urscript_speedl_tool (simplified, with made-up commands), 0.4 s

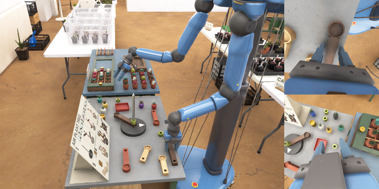R -164 778 1460, -52 78 -35, -56 0 83, 51. L 192 963 945, 0 100 0, 99 0 11, 48. Base. Camera 989, 1 53 85, 100 -2 0

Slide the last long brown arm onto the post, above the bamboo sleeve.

right: speedl(in_tool([0.000, 0.000, 0.000, 0.00, 0.00, 0.00]), a=5)
right: rq_move(116)
left: speedl(in_tool([-0.001, 0.001, 0.022, 0.00, 0.00, 0.00]), a=5)
left: rq_move(125)
set_base([0.000, 0.000, 0.000])
